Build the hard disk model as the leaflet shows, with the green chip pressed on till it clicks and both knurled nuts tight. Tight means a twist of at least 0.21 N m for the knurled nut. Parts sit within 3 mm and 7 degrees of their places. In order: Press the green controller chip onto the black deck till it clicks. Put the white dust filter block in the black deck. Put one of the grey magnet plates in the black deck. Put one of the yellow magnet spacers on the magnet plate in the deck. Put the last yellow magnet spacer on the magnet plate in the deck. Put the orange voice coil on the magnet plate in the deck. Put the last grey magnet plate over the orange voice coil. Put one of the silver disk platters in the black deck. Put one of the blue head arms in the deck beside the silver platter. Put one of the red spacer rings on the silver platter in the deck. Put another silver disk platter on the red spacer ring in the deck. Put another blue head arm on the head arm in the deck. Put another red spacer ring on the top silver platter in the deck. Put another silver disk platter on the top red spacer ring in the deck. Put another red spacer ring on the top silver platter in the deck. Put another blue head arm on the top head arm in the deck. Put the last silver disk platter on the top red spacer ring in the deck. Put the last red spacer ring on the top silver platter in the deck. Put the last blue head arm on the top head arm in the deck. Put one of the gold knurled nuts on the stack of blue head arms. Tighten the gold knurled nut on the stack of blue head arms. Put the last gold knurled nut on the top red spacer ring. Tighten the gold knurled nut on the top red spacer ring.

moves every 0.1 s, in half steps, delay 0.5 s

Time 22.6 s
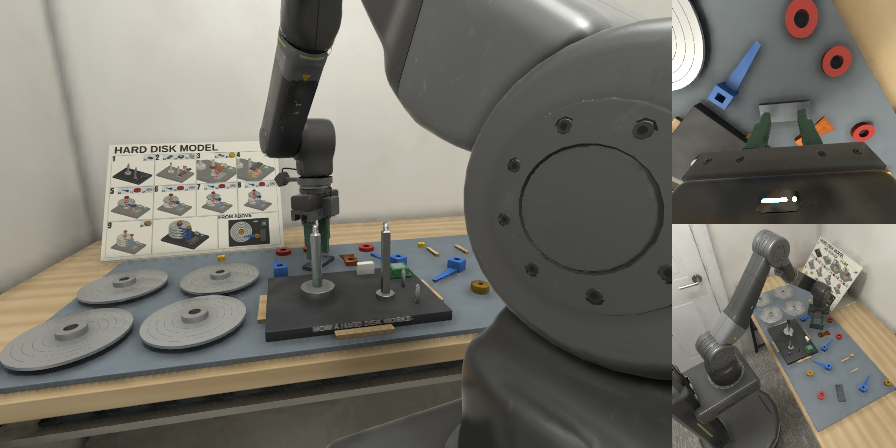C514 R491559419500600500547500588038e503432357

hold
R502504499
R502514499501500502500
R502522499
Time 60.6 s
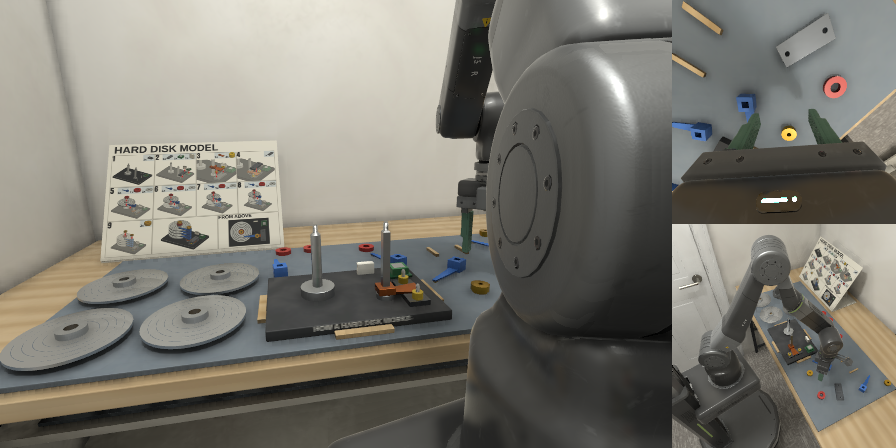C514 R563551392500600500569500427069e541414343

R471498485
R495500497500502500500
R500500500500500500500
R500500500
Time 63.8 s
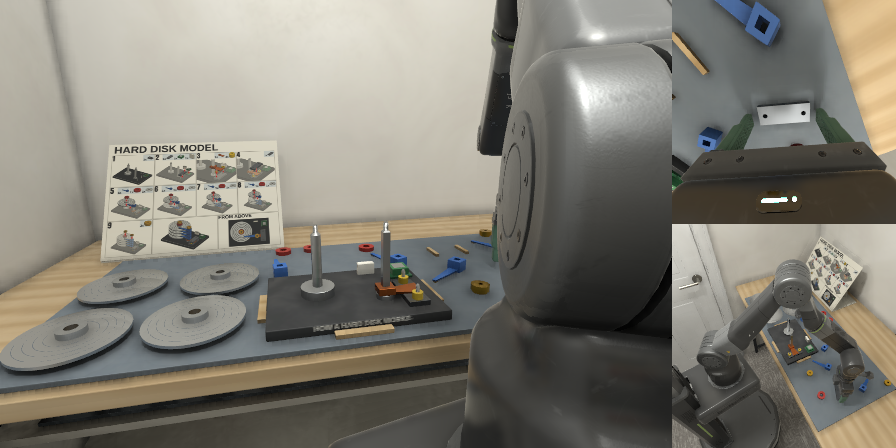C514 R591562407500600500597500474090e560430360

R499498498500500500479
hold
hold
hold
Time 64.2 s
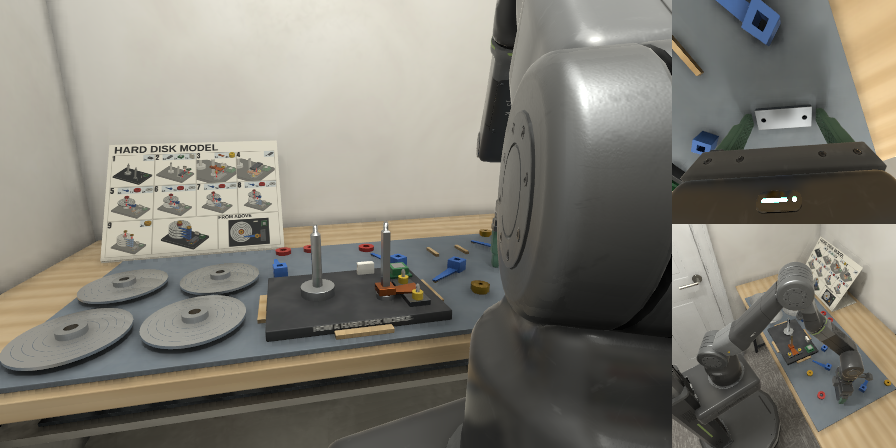C514 R592563407500600500597500474090e560431361

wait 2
R497496497
R488482493
R475466486500504500500
R448460471500518500500
R422462459500536500500
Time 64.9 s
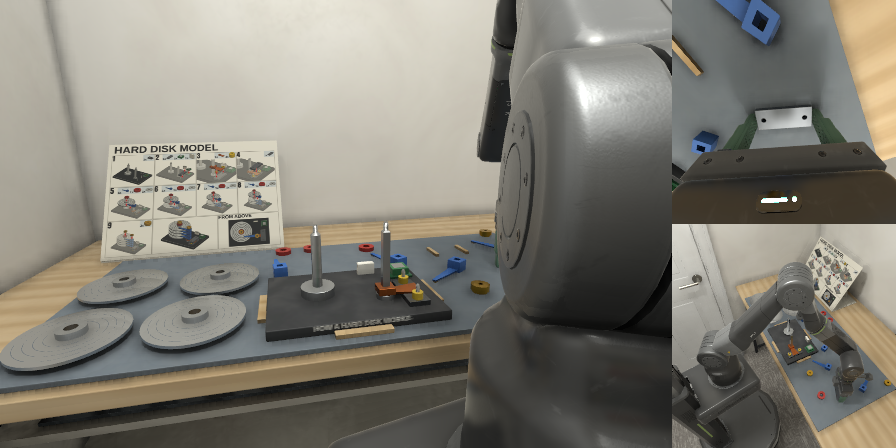C514 R592563407500600500597500474078e560431361

R407466451500552500500
R403470448500562500500
R400474447500566500500
R398478445500566500500
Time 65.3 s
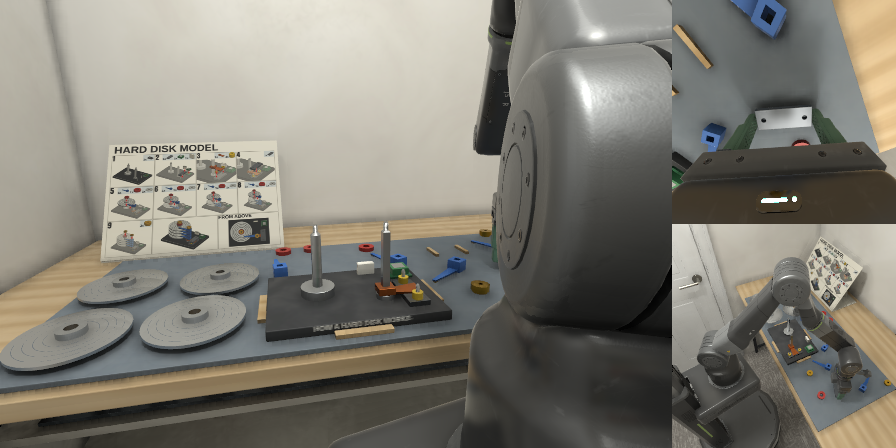C514 R586558404500600500595500468078e556425356

R398482445501566502500
R400484445501564502500
R407488449501558502500
R414492453498548501500
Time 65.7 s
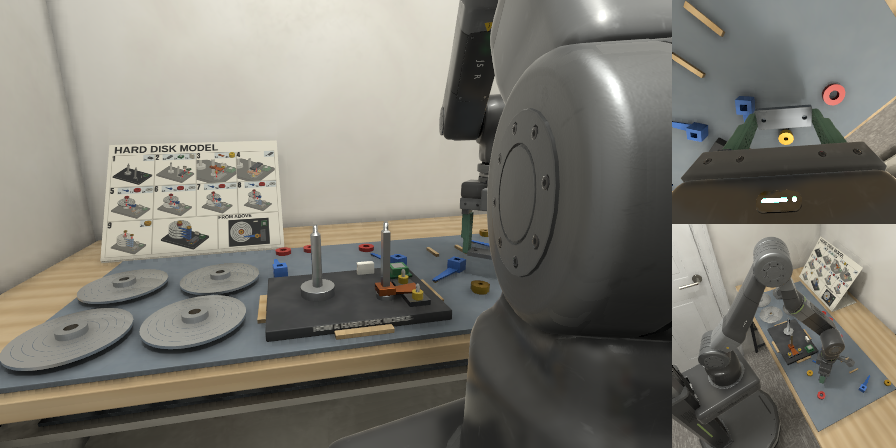C514 R565552393501600500572500431078e543416346

R427496462498532501500
R439500469501518502500
R459506478
R475510486
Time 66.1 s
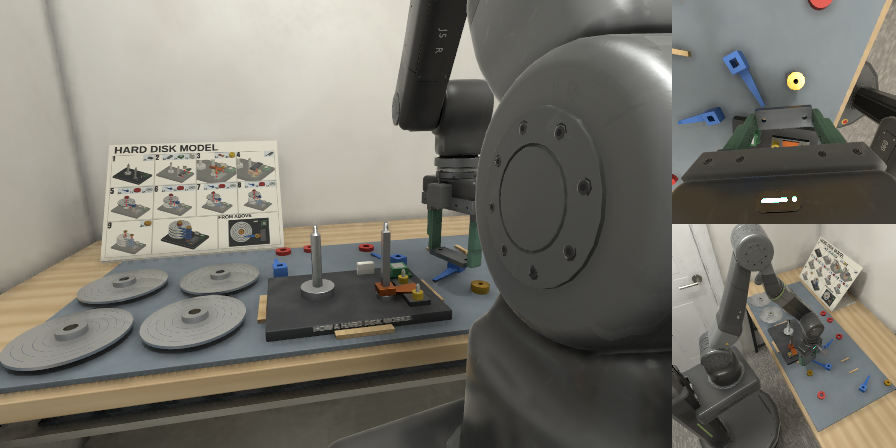C514 R544548381500600500533500406078e532410335

R488508493
hold
hold
hold
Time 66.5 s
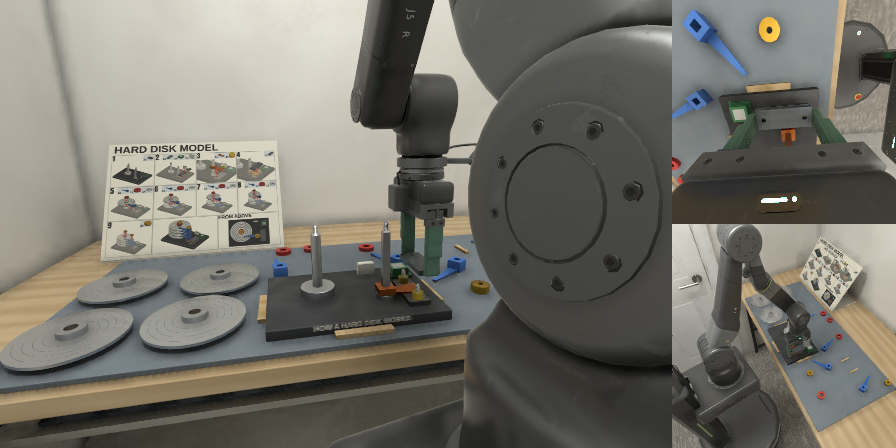C514 R531549374500600500518500402078e526409331

hold
hold
R500500500
hold
hold
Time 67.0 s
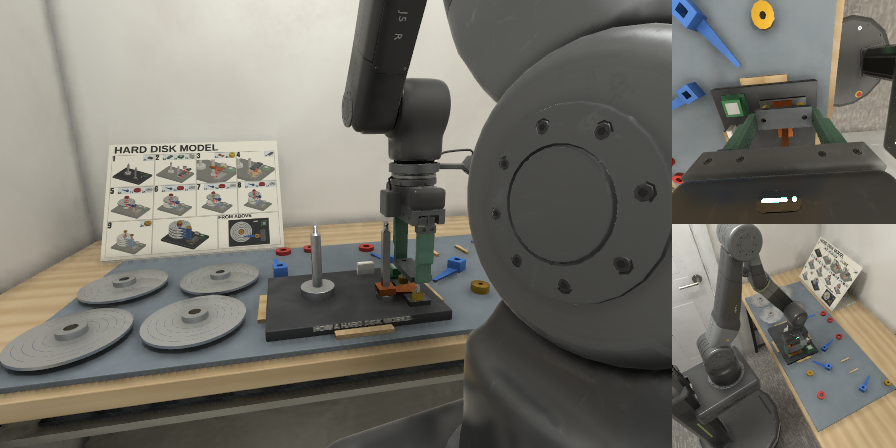C514 R530550374500600500518500402078e525409331

hold
R500510500
R500520500
R500524500
R501520498
R501510498
hold
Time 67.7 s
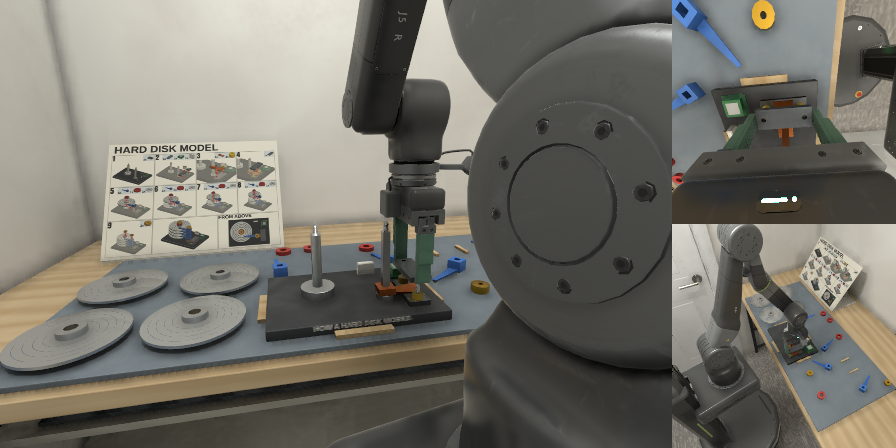C514 R529550374500600500518500402078e524410332

hold
R501500498500500500514
R501500498500500500508
hold
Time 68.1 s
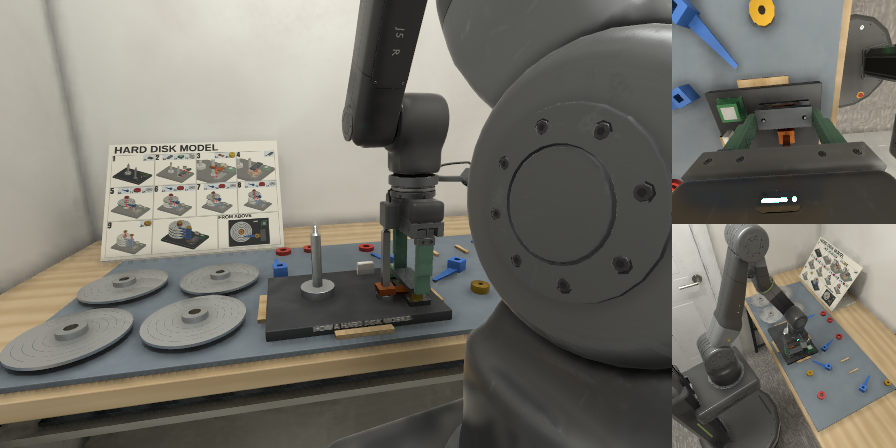C514 R529555374500600500518500402078e523412337

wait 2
R500500500
R500486500
R498462499
R492432494500494500500
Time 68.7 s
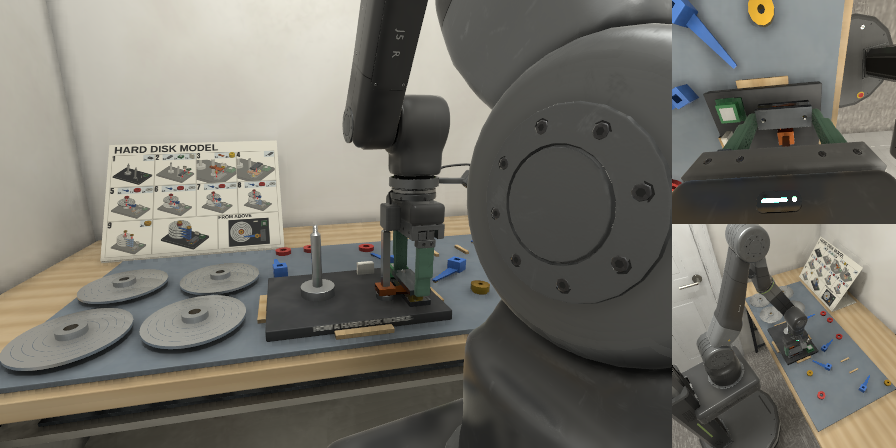C514 R530555374500600500518500402086e523412337

R482408488499484502500
R459402478498468509500
R431412467496448514500
R406436460490436517500
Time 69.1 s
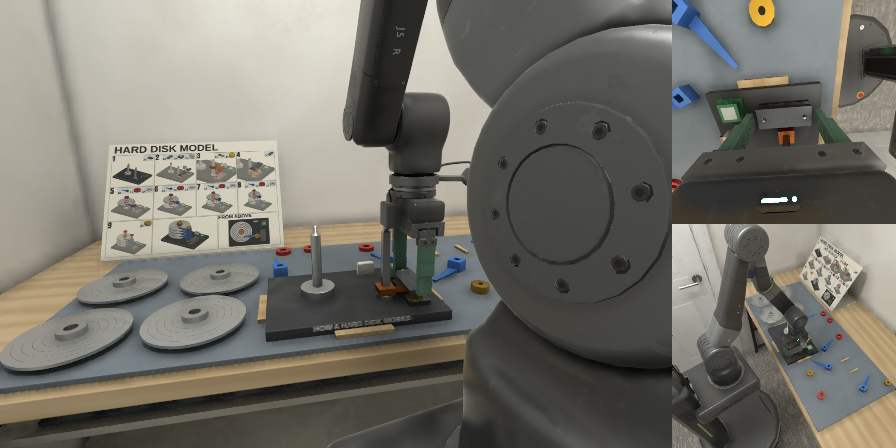C514 R529552374500600500518500402086e524410333

R389464458488430518500
R382490462486430516500
R379508467485430514500
R378522474483430513500
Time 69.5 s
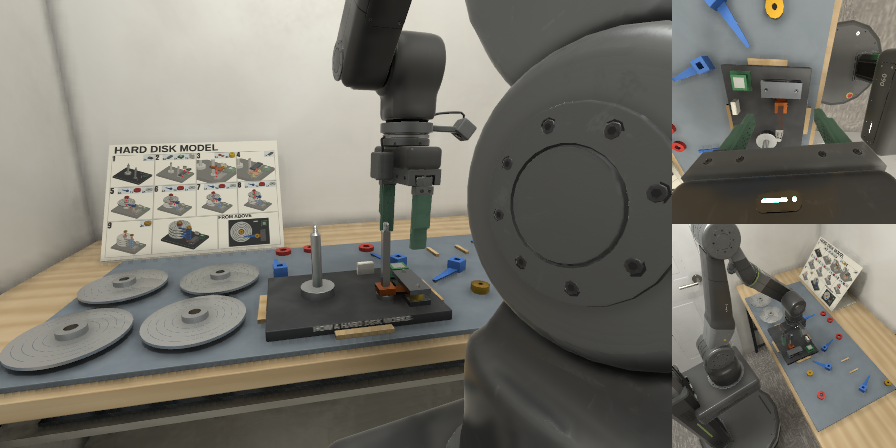C514 R521532369495600498540500409086e528402312

R382534479480430512500
R386544486479430508500
R390550493481430505500
R396554498483436505500
